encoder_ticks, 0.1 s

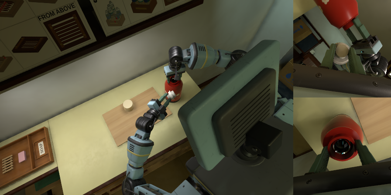R joints 113 27 -80 78 -92 99 -106, 578 -159 1008, -1 1 -100, 39 92 0, 59. L joints 65 27 -44 111 -100 42 105, 500 -33 1036, 26 -95 -18, 66 3 75, 29. Torso joints 433. Base. Camera 177 263 1853, 43 -23 -87, -62 -78 -10
3334,2356,1133,2938,1002,3174,845,59,2784,2359,1544,3311,914,2521,3240,29,433,0,0,2048

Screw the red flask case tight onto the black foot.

3328,2354,1136,2939,995,3176,1141,49,2785,2359,1544,3310,915,2522,3240,0,433,0,0,2048
